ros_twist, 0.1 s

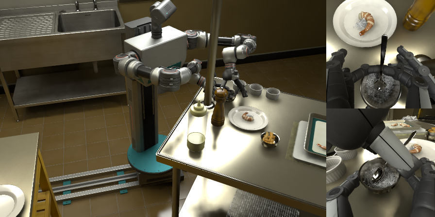R 508 146 37, 85 44 -29, 47 -88 3, 76, tips 0 -49 145, 23 85 142, 0 44 147, -23 84 142. L 549 133 57, 49 -37 -79, -59 -80 0, 2, tips 0 12 128, 23 -77 145, 0 -7 130, -23 -77 145. Base. Camera 1434 -1106 1058, -62 51 -60, 64 77 0

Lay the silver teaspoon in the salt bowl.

right_twist: {linear: {x: 0.000, y: 0.000, z: 0.000}, angular: {x: 0.00, y: 0.00, z: 0.00}}
right_gripper: {position: 0.061}
right_thumb: {thumb_x: 0.000, thumb_y: 0.000, thumb_z: 0.000}
right_index: {index_x: 0.000, index_y: 0.000, index_z: 0.000}
right_middle: {middle_x: 0.000, middle_y: 0.000, middle_z: 0.000}
right_ring: {ring_x: 0.000, ring_y: 0.000, ring_z: 0.000}
left_twist: {linear: {x: -0.007, y: 0.002, z: -0.016}, angular: {x: 0.04, y: 0.04, z: -0.01}}
left_gripper: {position: 0.000}
left_thumb: {thumb_x: 0.000, thumb_y: 0.000, thumb_z: 0.000}
left_index: {index_x: 0.000, index_y: 0.000, index_z: 0.000}
left_middle: {middle_x: 0.000, middle_y: 0.000, middle_z: 0.000}
left_ring: {ring_x: 0.000, ring_y: 0.000, ring_z: 0.000}
cmd_vel: {linear: {x: 0.000, y: 0.000}, angular: {z: 0.00}}
